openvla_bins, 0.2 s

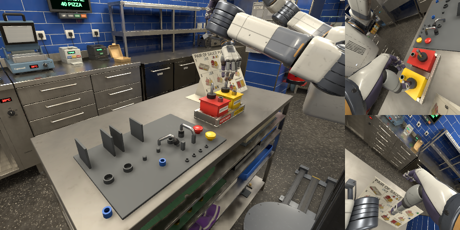R 226 -503 943, 0 89 45, -74 -30 60, 96, tips 15 -12 123, 21 106 124, 4 106 125, -13 107 122, -28 104 102. L 253 -184 877, 0 89 45, -11 -45 89, 46, tips 15 -16 125, 23 -77 125, 6 -78 125, -10 -40 66, -21 -39 59. Base. Camera 421, 0 -89 -45

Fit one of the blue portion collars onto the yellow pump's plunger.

128 128 128 128 128 128 255 128 128 128 128 128 128 128 128 128 128 128 128 128 128 128 128 128 128 128 128 128 123 128 128 128 128 128 128 128 128 128 128 128 128 128 128 128 128 106 146
